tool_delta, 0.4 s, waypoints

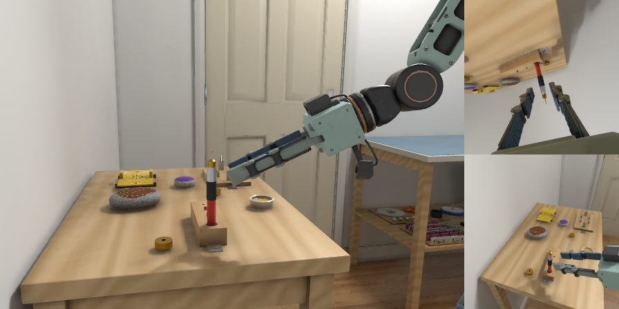R 18 128 579, -89 45 4, -3 1 -100, 40. Base. Camera 1091, 0 18 98, 100 -1 0

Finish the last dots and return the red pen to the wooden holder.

R496501472500510500499 B500500500
